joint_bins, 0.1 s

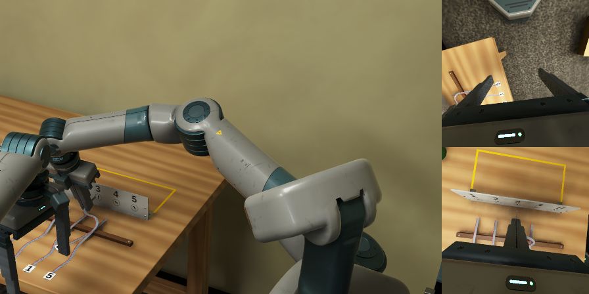R joints 105 29 -122 60 94 -84 -67, 778 -409 39, 3 -37 -93, -100 -8 0, 0. L joints 100 1 -86 72 98 -97 72, 630 -95 122, 0 0 -100, 0 100 0, 128. Torso joints 551. Camera -53 525 879, 39 -79 -47, -88 -46 5

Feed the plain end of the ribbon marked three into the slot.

127 128 128 128 128 128 128 0 128 128 128 128 128 128 128 255 128
